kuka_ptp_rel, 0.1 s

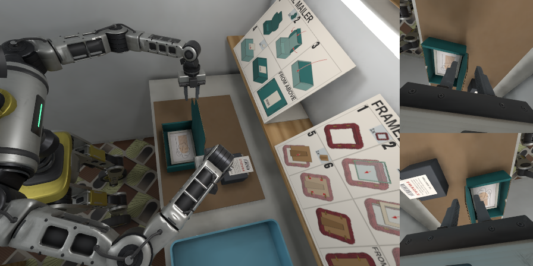R joints 80 34 -76 71 90 -85 -50, 555 -166 204, 3 26 -97, -100 7 -1, 31. L joints 81 27 -75 59 91 -87 -63, 578 156 204, 0 -26 -97, 100 -6 1, 38. Torso joints 450. Base. Camera 409 -361 865, 21 43 -88, 96 -26 10

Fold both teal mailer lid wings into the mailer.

R: PTP_REL {A1 -0.45, A2 -0.63, A3 -0.15, A4 -0.63, A5 -0.35, A6 0.53, A7 -0.10}
R: GRIP(22.2)
L: PTP_REL {A1 -0.54, A2 -0.28, A3 -0.10, A4 0.11, A5 -0.30, A6 0.56, A7 0.26}
L: GRIP(21.5)
